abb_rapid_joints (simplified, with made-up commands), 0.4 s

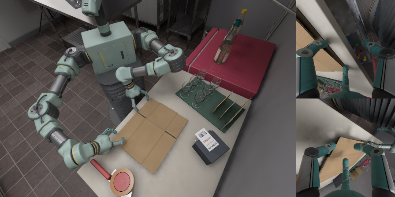R joints 88 35 -88 67 -87 107 58, 539 -152 47, -31 55 -78, -38 68 63, 52, tips 0 -37 148, 28 16 146, -28 16 146. L joints 103 9 -106 133 -133 107 -61, 357 41 6, 29 16 -94, -82 -46 -34, 100, tips 0 58 147, 50 -29 147, -50 -30 147. Torso joints 271. Base. Camera 820 -45 754, -53 17 -83, 39 92 -6
T_ROB_R: MoveAbsJ [87.8,34.9,-88.1,66.9,-87.0,107.0,58.0], v10, fine, tool0;
T_ROB_R: g_MoveTo 51.7;
T_ROB_R: Set_thumb [0.0,-37.0,147.9];
T_ROB_R: Set_index [28.0,16.2,146.3];
T_ROB_R: Set_middle [-27.9,16.0,146.2];
T_ROB_L: MoveAbsJ [103.1,8.7,-106.1,132.5,-133.3,107.1,-60.9], v10, fine, tool0;
T_ROB_L: g_MoveTo 99.7;
T_ROB_L: Set_thumb [0.0,57.5,147.0];
T_ROB_L: Set_index [49.7,-29.2,146.6];
T_ROB_L: Set_middle [-50.4,-29.7,146.6];
Set_torso [270.8];
Set_base [0.0,0.0,0.0];

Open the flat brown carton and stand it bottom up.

T_ROB_R: MoveAbsJ [89.9,34.8,-87.2,66.4,-85.1,110.1,57.6], v80, fine, tool0;
T_ROB_R: g_MoveTo 35.6;
T_ROB_R: Set_thumb [0.0,-27.9,145.9];
T_ROB_R: Set_index [28.4,16.7,146.0];
T_ROB_R: Set_middle [-28.4,16.7,146.0];
T_ROB_L: MoveAbsJ [101.8,9.7,-106.4,131.9,-133.3,105.9,-61.7], v20, fine, tool0;
T_ROB_L: g_MoveTo 98.0;
T_ROB_L: Set_thumb [0.0,57.0,147.1];
T_ROB_L: Set_index [54.5,-25.2,146.9];
T_ROB_L: Set_middle [-49.4,-21.8,147.7];
Set_base [-0.2,0.0,0.0];
